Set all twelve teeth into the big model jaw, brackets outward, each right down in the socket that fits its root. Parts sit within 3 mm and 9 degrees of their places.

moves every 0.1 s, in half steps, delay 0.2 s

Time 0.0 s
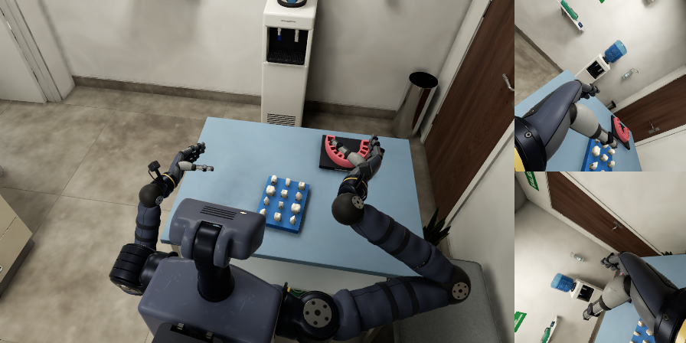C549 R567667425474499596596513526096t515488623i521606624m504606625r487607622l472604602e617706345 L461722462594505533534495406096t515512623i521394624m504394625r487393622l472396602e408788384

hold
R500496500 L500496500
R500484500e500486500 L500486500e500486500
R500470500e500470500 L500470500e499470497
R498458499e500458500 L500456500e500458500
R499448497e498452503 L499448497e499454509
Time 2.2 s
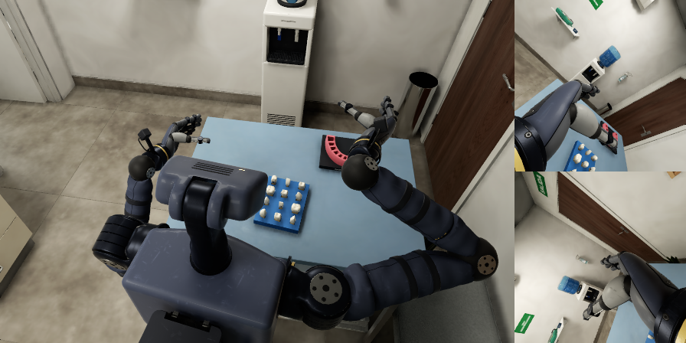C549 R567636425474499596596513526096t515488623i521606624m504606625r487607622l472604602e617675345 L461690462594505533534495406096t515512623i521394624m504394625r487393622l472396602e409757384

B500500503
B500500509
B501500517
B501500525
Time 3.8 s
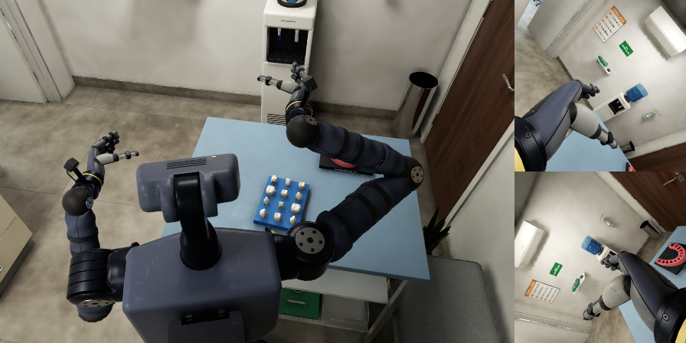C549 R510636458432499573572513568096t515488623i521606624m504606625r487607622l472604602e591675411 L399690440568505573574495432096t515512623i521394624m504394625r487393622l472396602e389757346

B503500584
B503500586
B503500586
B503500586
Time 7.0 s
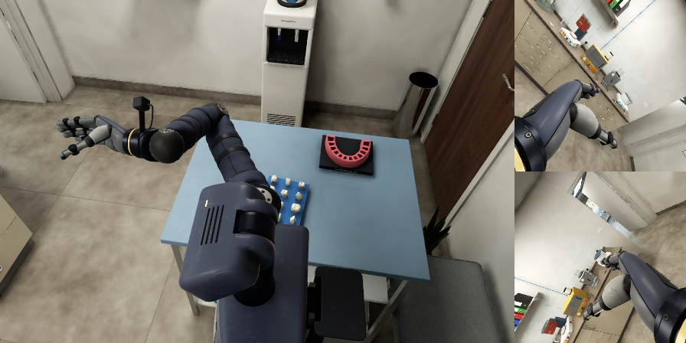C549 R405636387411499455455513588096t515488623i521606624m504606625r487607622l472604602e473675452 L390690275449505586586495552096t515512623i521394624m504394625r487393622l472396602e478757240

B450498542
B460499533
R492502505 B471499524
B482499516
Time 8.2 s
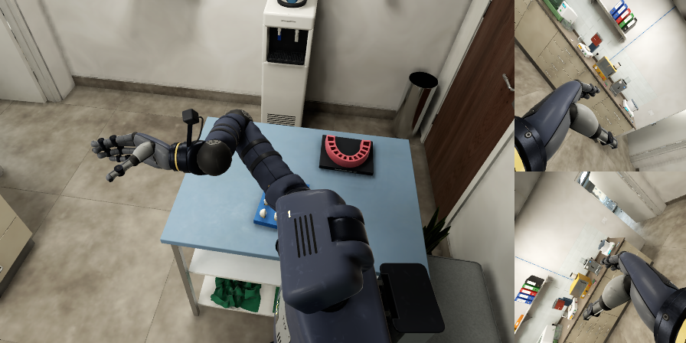C549 R429636382413499451451513586096t515488623i521606624m504606625r487607622l472604602e494675450 L419690270445505583583495555096t515512623i521394624m504394625r487393622l472396602e508757238

B500500432
R501500503 B500500427
B500500423
B500500420
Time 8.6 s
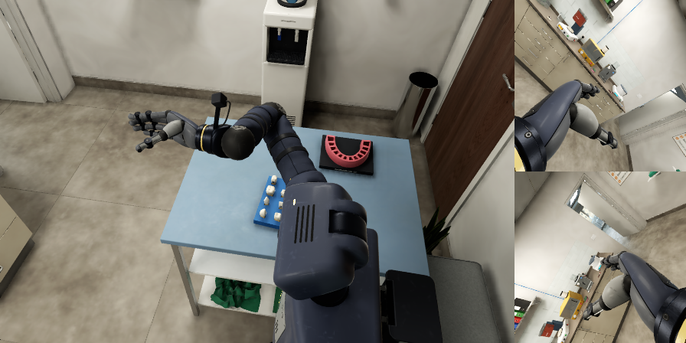C549 R443636405405499469469513594096t515488623i521606624m504606625r487607622l472604602e521675458 L411690297462505592592495538096t515512623i521394624m504394625r487393622l472396602e492757248

L502500501 B500500418
B500500418
R501500498 B500500420
B500500422
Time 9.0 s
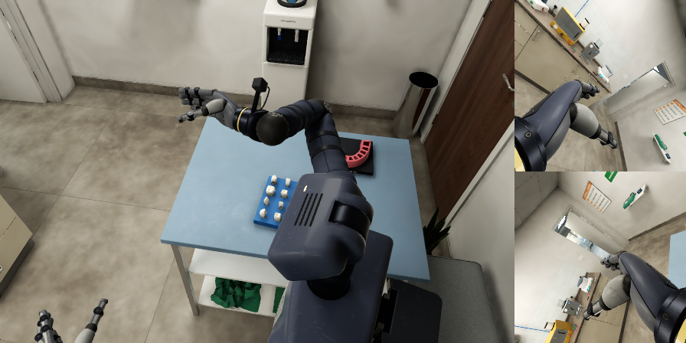C549 R466636427400499493493513599096t515488623i521606624m504606625r487607622l472604602e555675461 L410690330485505599599495515096t515512623i521394624m504394625r487393622l472396602e476757264

B500500426
B500499431
L499500497 B500499438
B500499445
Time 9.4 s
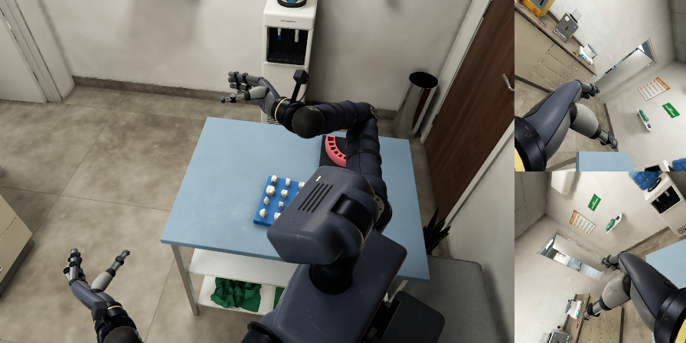C549 R492636443401499515515513598096t515488623i521606624m504606625r487607622l472604602e586675456 L415690361508505600600495493096t515512623i521394624m504394625r487393622l472396602e466757281

B500499453
R498498499 B500499462
L499500497 B499499472
R497500498 B499499482
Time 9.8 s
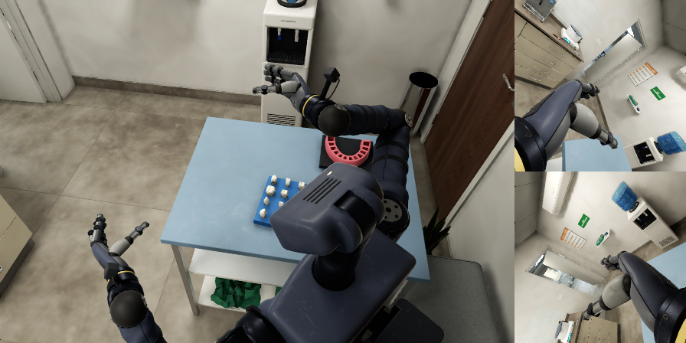C549 R510636450404499529529513595096t515488623i521606624m504606625r487607622l472604602e605675449 L422690379522505597598495478096t515512623i521394624m504394625r487393622l472396602e461757293

R495500497 L498500496
hold
hold
hold
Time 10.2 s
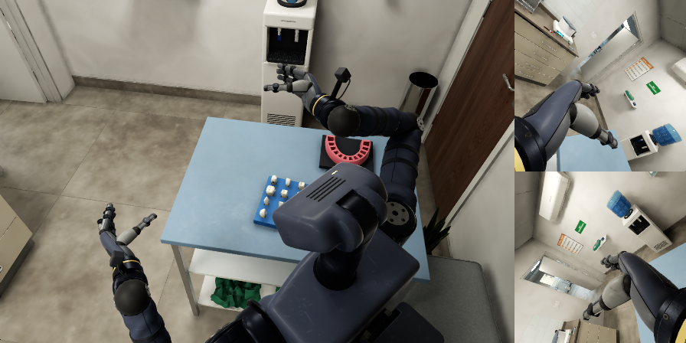C549 R514636450405499532532513594096t515488623i521606624m504606625r487607622l472604602e608675447 L424690383525505597597495475096t515512623i521394624m504394625r487393622l472396602e460757295

hold
hold
Rm500499500
Ri498500500m500488501r500494501l500499500
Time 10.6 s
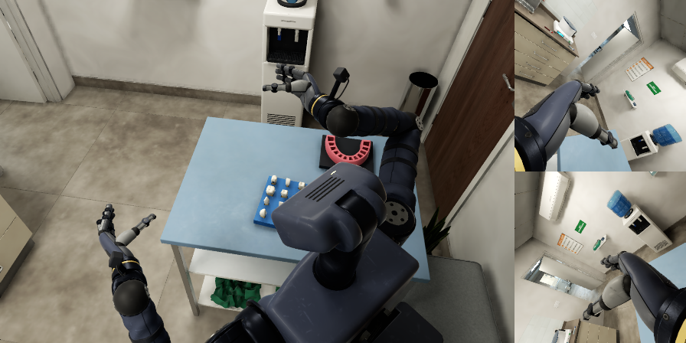C549 R514636450405499532532513594096t515488623i521606624m504606625r487607622l472604602e608675447 L424690383525505597597495475096t515512623i521394624m504394625r487393622l472396602e460757295

Ri496500500m500457488r500467498l502482507
Ri495500500m502443464r502439474l505451500
Rm502458455r502446453l507438474
Ri498500500m502482467r504472453l505458454
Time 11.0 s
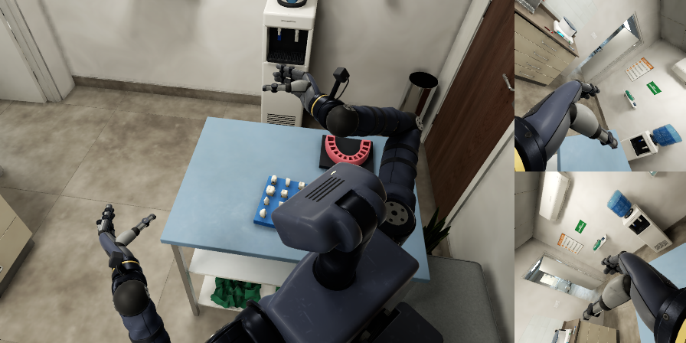C549 R514636450405499532532513594081t515488623i517606624m504562611r486568617l473581609e608675447 L424690383525505597597495475096t515512623i521394624m504394625r487393622l472396602e460757295

Rr502494474l503485462
Rm500498493r500499492l500501483
Rr500500495l501501494
Rm500500497l501501496
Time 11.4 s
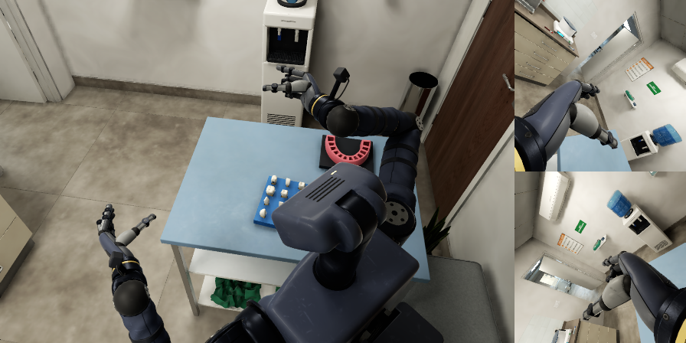C549 R514636450405499532532513594072t515488623i515605624m506544577r490540570l478538563e608675447 L424690383525505597597495475096t515512623i521394624m504394625r487393622l472396602e460757295

R497504498498498499500r500500498l501500498
R487510494494492498500r500500499l500500499
R479518489489486498500
R470528484485480498500
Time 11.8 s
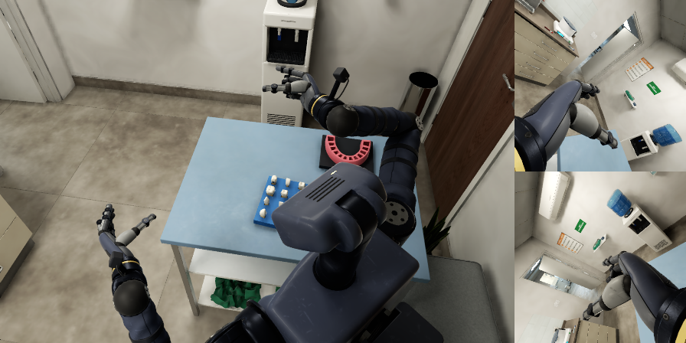C549 R513637450405500530529514594072t515488623i515606624m506544575r490540567l479539560e608675447 L424690383525505597597495475096t515512623i521394624m504394625r487393622l472396602e460757295

R464534478482476498500
R458538469478470498500e488520504
R455544460472464496500e487528506
R455546451465460499500e491532504
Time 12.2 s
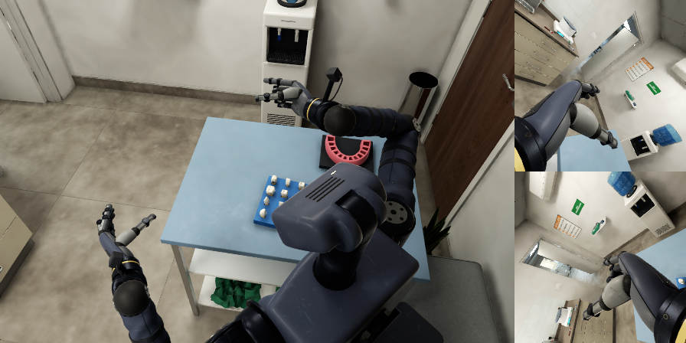C549 R505644444401504512513527595072t515488623i515606624m506544575r490540567l479539560e606678448 L424690383525505597597495475096t515512623i521394624m504394625r487393622l472396602e460757295

R457544440460456503500e492536502
R461538431454452506500
R466532422445450508500
R474520417439448511500
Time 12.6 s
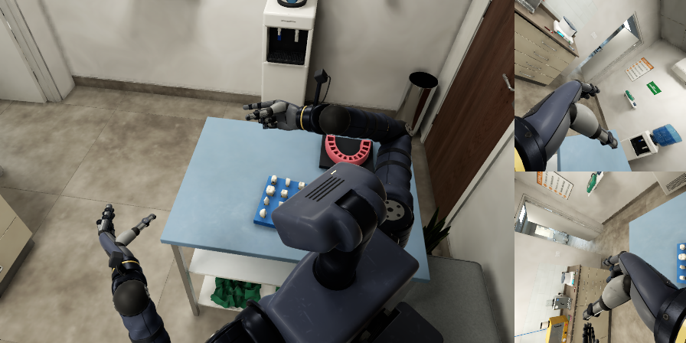C549 R496653431402501479483553583072t515488623i515606624m506544575r490540567l479539560e604685449 L424690383525505597597495475096t515512623i521394624m504394625r487393622l472396602e460757295

R484504417433448517500
R495486421425450521500
R508468432417452523500
R518450450407456527500e499562487
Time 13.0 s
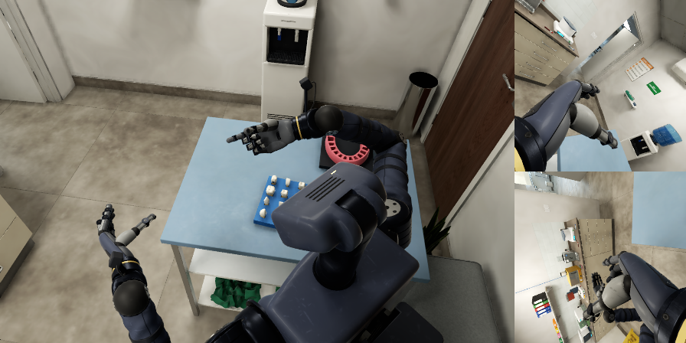C549 R492653412417472452452580536072t515488623i515606624m506544575r490540567l479539560e603696448 L424690383525505597597495475096t515512623i521394624m504394625r487393622l472396602e460757295

R525438475399460529500e503562483
R532432509392466529500e504564479
R536436544389472527500e504566474
R535452576385478525500e508566469
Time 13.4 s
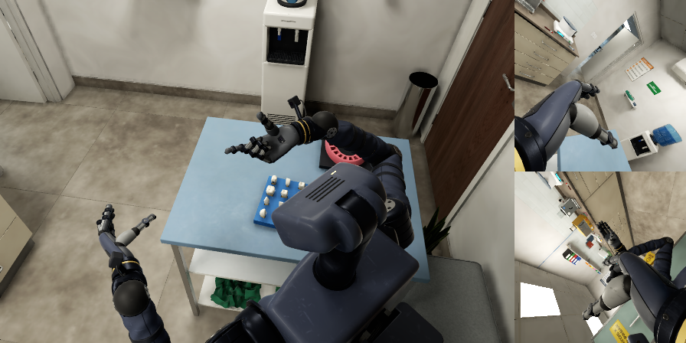C549 R498639407440426470436567463072t515488623i515606624m506544575r490540567l479539560e603708444 L424690383525505597597495475096t515512623i521394624m504394625r487393622l472396602e460757295

R531474605382486522500e510564466
R529504627380492519500
R526536639380496514500e514560459
R521572643383500509500
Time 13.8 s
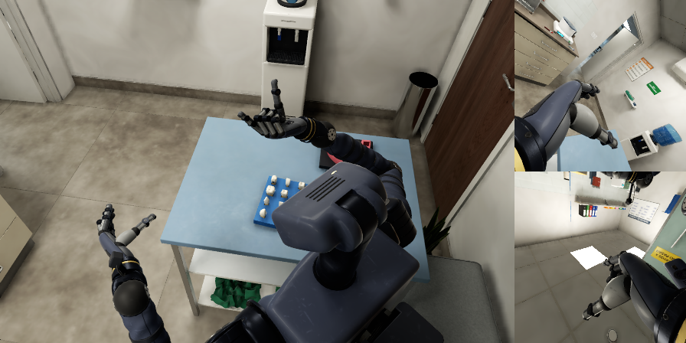C549 R506633430454418535436503423072t515488623i515606624m506544575r490540567l479539560e606720438 L424690383525505597597495475096t515512623i521394624m504394625r487393622l472396602e460757295

R518606637385504503500e518552457
R519632620387506500500e520546456
R520654600390508495500e522540454
R521668575397510492500e523536453
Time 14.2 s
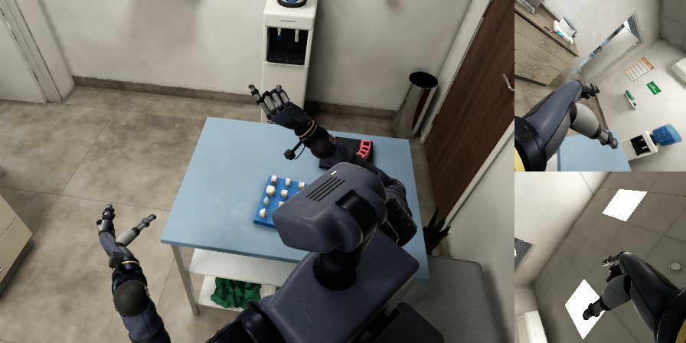C549 R510655461457471586436442449072t515488623i515606624m506544575r490540567l479539560e610731429 L424691383525505597597495475096t515512623i521394624m504394625r487393622l472396602e460757295

R525674547404512487500e523530456
R529672521411512484500e522526457
R532664499416510483500e523520460
R534648484424508483500e521516463
